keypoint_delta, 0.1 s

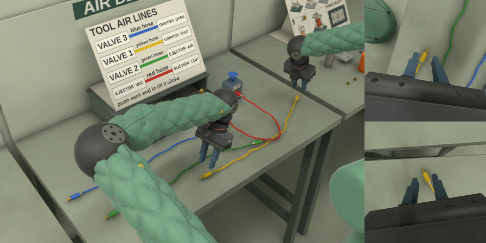R 457 966 1400, 21 95 23, 75 0 -67, 30. L 74 966 978, -21 95 -23, -73 0 68, 30. Base. Camera 1038, 0 63 77, 100 1 0

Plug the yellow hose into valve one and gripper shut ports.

R500503500499499500500499502 L501502500500500503498499501 B500500500
